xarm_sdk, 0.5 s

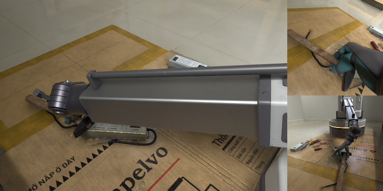R 864 229 58, 25 26 -93, 38 -91 -15, 20, tips 18 36 122, 23 75 124, 4 68 126, -18 142 93, -39 121 81. Camera 325 434 655, 51 -53 -68, -72 -69 0
arm.set_servo_cartesian([863.8, 229.1, 58.1, -171.0, -19.1, 19.6])
arm.set_gripper_position(181)
arm.move_thumb(17.7, 36.2, 122.3)
arm.move_index(23.0, 74.6, 123.9)
arm.move_middle(3.6, 67.5, 125.7)
arm.move_ring(-17.6, 141.5, 92.6)
arm.move_little(-38.5, 121.0, 80.6)

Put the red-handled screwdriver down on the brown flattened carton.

arm.set_servo_cartesian([863.3, 228.9, 81.2, -171.0, -19.1, 19.6])
arm.set_gripper_position(43)
arm.move_thumb(19.9, 56.1, 114.0)
arm.move_index(21.9, 62.7, 122.9)
arm.move_middle(4.1, 56.9, 121.9)
arm.move_ring(-17.5, 141.5, 92.6)
arm.move_little(-38.6, 121.0, 80.4)
